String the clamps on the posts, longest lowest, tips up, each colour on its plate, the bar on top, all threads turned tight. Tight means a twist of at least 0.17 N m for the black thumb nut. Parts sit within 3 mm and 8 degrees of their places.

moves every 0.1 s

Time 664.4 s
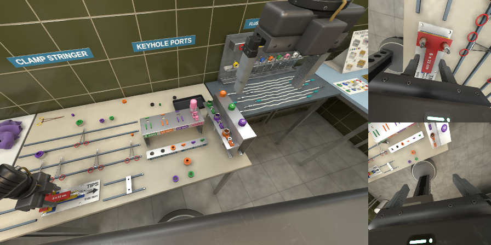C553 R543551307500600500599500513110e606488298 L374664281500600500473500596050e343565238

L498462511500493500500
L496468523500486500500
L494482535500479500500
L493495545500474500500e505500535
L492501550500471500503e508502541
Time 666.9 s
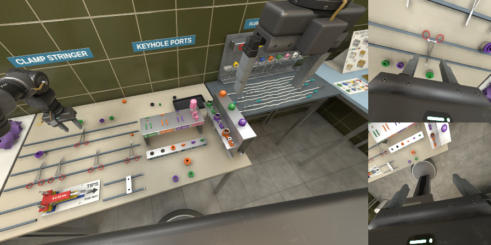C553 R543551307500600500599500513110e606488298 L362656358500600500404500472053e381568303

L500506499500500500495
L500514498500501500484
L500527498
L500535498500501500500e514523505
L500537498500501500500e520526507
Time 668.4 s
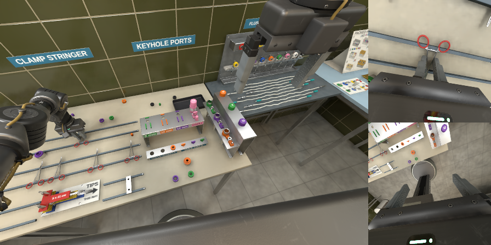C553 R543550307500600500599500513110e606488298 L362676357500600500404500474019e393584307

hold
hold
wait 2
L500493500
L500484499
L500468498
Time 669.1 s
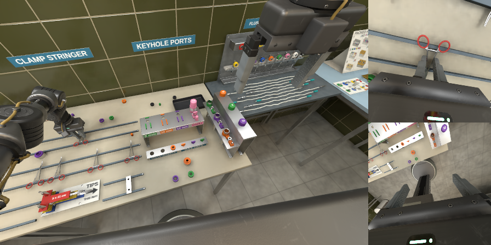C553 R543550307500600500599500513110e606488298 L362674357500600500404500474018e390581307

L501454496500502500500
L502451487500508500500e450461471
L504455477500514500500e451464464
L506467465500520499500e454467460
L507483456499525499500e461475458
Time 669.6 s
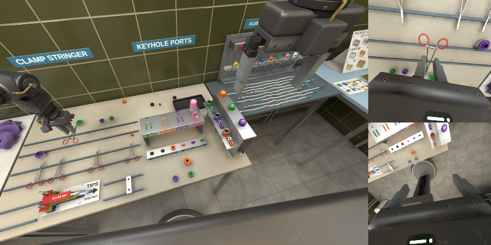C553 R543551307500600500599500513110e606488298 L363652349499600501400499491016e367564292

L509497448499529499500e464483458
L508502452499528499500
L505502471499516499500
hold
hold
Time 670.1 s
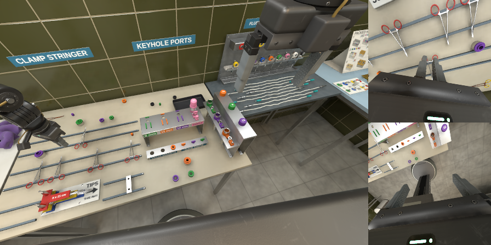C553 R543550307500600500599500513110e606488298 L366650332500600501403499526015e355558277

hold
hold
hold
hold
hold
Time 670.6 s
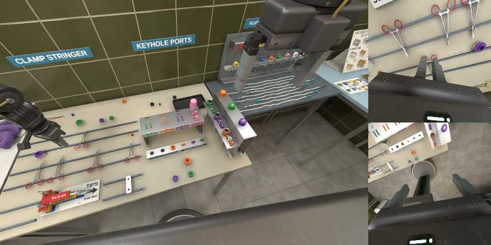C553 R543550307500600500599500513110e606488298 L366651332500600500403500525015e355558277

hold
hold
L500499500500500500540
L500499500500500500540
L500500500500500500540
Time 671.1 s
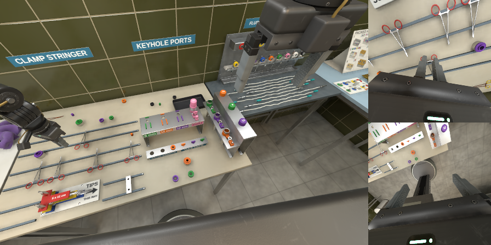C553 R543550307500600500599500513110e605488298 L366651332500600500403500525023e355558277

L500500500500500500540
L500500500500500500540
L500500500500500500540
L500500500500500500529
hold
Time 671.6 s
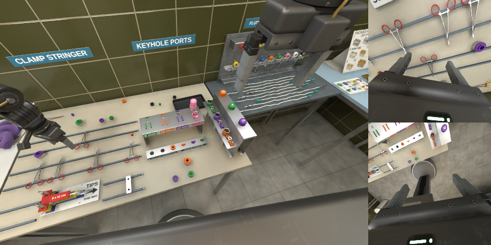C553 R543550307500600500599500513110e605488298 L366651332500600500403500526095e355558277

hold
hold
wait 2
L500501504500497500495
L500502510500494500483
L500504520500489500500
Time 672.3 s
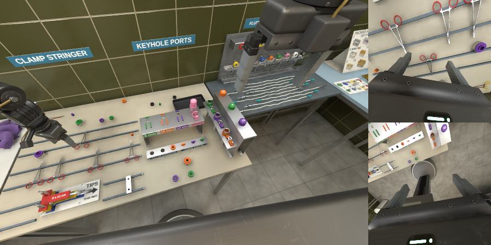C553 R543550307500600500599500513110e606488298 L365651334500600500402500522089e356559279

L500506529500484500477
L500507533500481500500
L499507532501481501492
L499506528501483501500
L499505522500487500500
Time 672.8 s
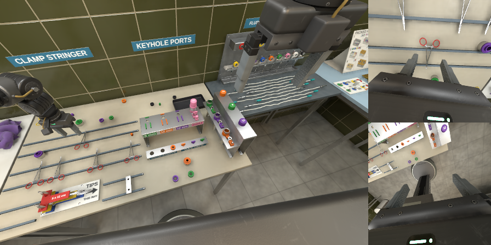C553 R543550307500600500599500513110e605488297 L365655348500600500400500491058e367563292

L500503515500491500500
L500501509501495500500
L500501504
L500500501500499500497
hold
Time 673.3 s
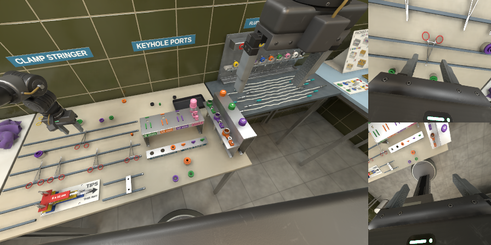C553 R543550307500600500599500513110e606488298 L365656353500600500402500482055e372565297

hold
hold
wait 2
L499506500500501500493
L499515501500501500481
L500527502
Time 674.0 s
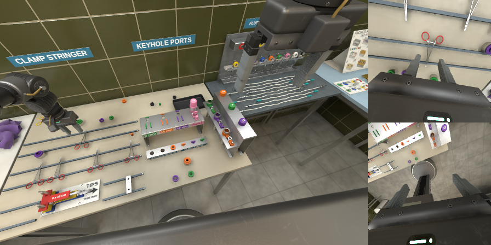C553 R543550307500600500599500513110e605488298 L365658353500600500402500483038e373566298

L500535502
L500536501
L500531501
L500521500
L500513500
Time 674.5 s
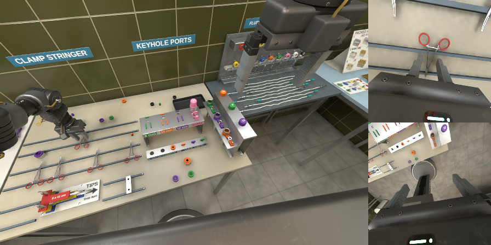C553 R543550307500600500599500513110e606488297 L365674354500600500401500483036e380577301

L499505500501500501500
L500502500
hold
hold
L500500500500500500478
hold
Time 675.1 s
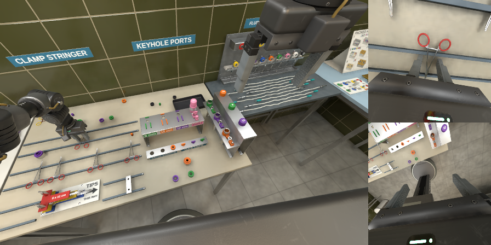C553 R543550307500600500599500513110e606488298 L365676354500600500401500483036e380578301

hold
hold
hold
hold
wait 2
L500493499
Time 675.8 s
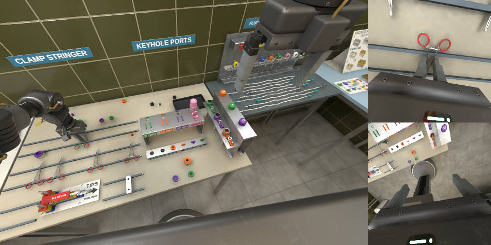C553 R543550307500600500599500513110e605488298 L365676354500600500401500483017e380578301

L500484499
L500468499500501500500e484475493
L501455497500503499500e479466490
L502449485499508500500e471463480
L504452473499515500500e466465470
